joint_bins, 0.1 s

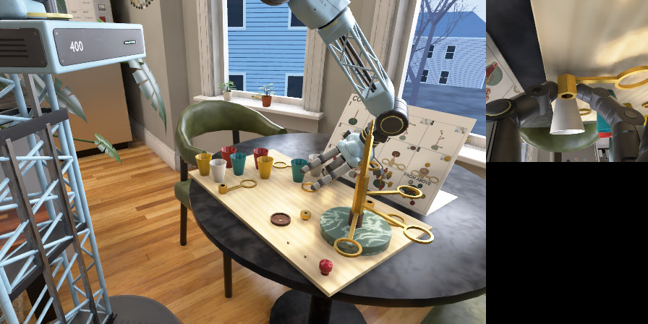R joints -25 85 -10 57 -133 -64 -48, 716 407 47, -41 37 -83, -75 -65 8, 18, tips 0 -22 175, 30 118 163, 0 19 177, -30 126 155. Torso joints 728. Base. Camera 531 -562 513, -11 91 -41, 99 12 -1

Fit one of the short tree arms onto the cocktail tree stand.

128 121 127 136 129 128 127 4 128 128 128 128 128 128 128 128 128 128 128 128 128 128 128 128
